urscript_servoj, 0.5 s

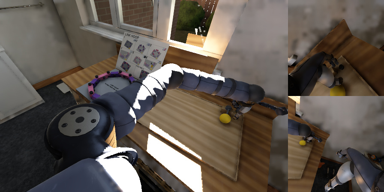R joints 111 36 -79 112 79 -96 74, 500 -97 1061, 0 0 -100, 100 0 0, 96, tips 15 -12 123, 21 106 124, 4 106 125, -13 107 122, -28 104 102. L joints 84 20 -95 65 54 -62 65, 721 120 785, 0 0 -100, -99 -16 0, 43, tips 15 -17 125, 24 -76 125, 6 -76 126, -10 -40 66, -22 -39 59. Torso joints 567. Head 56 43. Camera 97 68 1284, 41 60 -69, 83 -56 0
servoj([1.9427, 0.6294, -1.3871, 1.9488, 1.3735, -1.6702, 1.2902]) # right
rq_move(0) # right
set_thumb([0.015, -0.012, 0.123]) # right
set_index([0.021, 0.106, 0.124]) # right
set_middle([0.004, 0.106, 0.125]) # right
set_ring([-0.013, 0.107, 0.122]) # right
set_little([-0.028, 0.104, 0.102]) # right
servoj([1.4607, 0.3536, -1.6614, 1.1309, 0.9435, -1.0739, 1.1386]) # left
rq_move(140) # left
set_thumb([0.015, -0.017, 0.125]) # left
set_index([0.024, -0.076, 0.125]) # left
set_middle([0.006, -0.076, 0.126]) # left
set_ring([-0.010, -0.040, 0.066]) # left
set_little([-0.022, -0.039, 0.059]) # left
set_torso([0.567])
set_head([0.9735, 0.7543])

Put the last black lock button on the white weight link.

servoj([1.4416, 0.3441, -1.6452, 1.0597, 1.0000, -0.9732, 0.9513]) # left
set_index([0.024, -0.075, 0.125]) # left
set_little([-0.021, -0.039, 0.059]) # left
set_head([0.9706, 0.7551])
